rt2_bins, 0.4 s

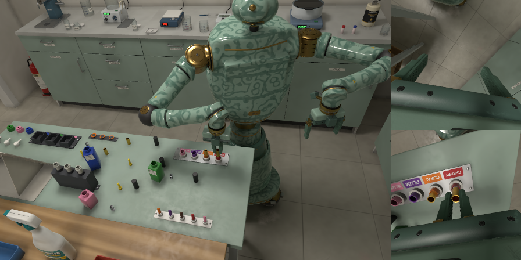R 349 -214 68, 0 -1 -100, 36 93 -1, 15. L 399 198 132, 0 0 -100, 0 100 0, 110. Base. Camera 1125 -323 952, -72 2 -69, 12 99 -9

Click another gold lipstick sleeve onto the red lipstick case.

0 128 128 118 128 128 128 238 128 128 128 128 128 128 0 128 128 128
